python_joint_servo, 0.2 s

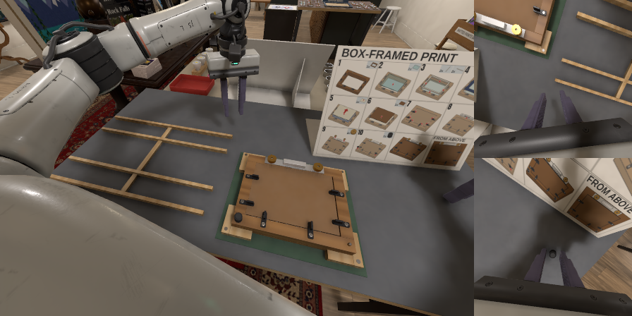R joints 98 43 -107 59 -79 83 -28, 582 -386 18, 0 0 -100, 68 -74 0, 35. L joints 92 36 -80 73 -92 102 -105, 559 250 93, -1 0 -100, -63 78 0, 36. Torso joints 307. Base. Camera 139 34 421, 58 28 -77, 44 -90 0
right.servo_j([1.704, 0.755, -1.859, 1.027, -1.386, 1.453, -0.497])
right.gripper.move(0.035)
left.servo_j([1.601, 0.631, -1.388, 1.266, -1.605, 1.773, -1.831])
left.gripper.move(0.036)
torso.move(0.307)
base.move(0.000, 0.000, 0.000)

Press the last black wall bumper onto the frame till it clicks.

right.gripper.move(0.000)
